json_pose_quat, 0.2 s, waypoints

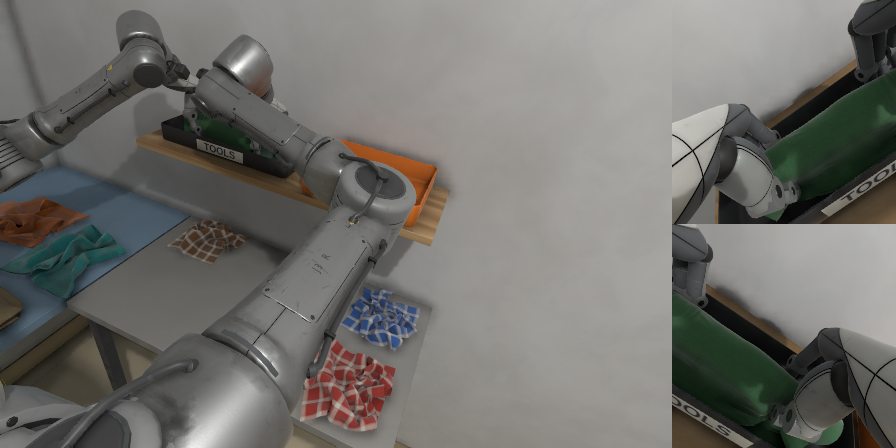R 741 65 387, 1 7 -100, 100 3 1, 2, tips 16 37 133, 25 58 135, 7 52 135, -12 54 130. L 739 217 387, 1 -7 -100, -100 7 -1, 6, tips 16 -35 134, 26 -62 136, 6 -52 136, -11 -52 132. Base. Camera 62 -352 752, 78 25 -57, 38 -91 13
{"right": {"position": [0.741, 0.065, 0.387], "rotation": [0.021, -0.697, -0.716, -0.030], "gripper": 0.002, "thumb": [0.016, 0.037, 0.133], "index": [0.025, 0.058, 0.135], "middle": [0.007, 0.052, 0.135], "ring": [-0.012, 0.054, 0.130]}, "left": {"position": [0.739, 0.217, 0.387], "rotation": [0.020, 0.683, -0.730, 0.027], "gripper": 0.006, "thumb": [0.016, -0.035, 0.134], "index": [0.026, -0.062, 0.136], "middle": [0.006, -0.052, 0.136], "ring": [-0.011, -0.052, 0.132]}, "base": [0.000, 0.000, 0.000]}

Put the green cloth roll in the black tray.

{"right": {"position": [0.741, 0.065, 0.386], "rotation": [0.023, -0.697, -0.716, -0.029], "gripper": 0.000, "thumb": [0.018, 0.052, 0.129], "index": [0.023, 0.050, 0.131], "middle": [0.006, 0.046, 0.132]}, "left": {"position": [0.739, 0.216, 0.386], "rotation": [0.022, 0.683, -0.729, 0.024], "gripper": 0.000, "thumb": [0.018, -0.053, 0.128], "index": [0.023, -0.048, 0.131], "middle": [0.006, -0.047, 0.133]}, "base": [0.000, 0.000, 0.001]}
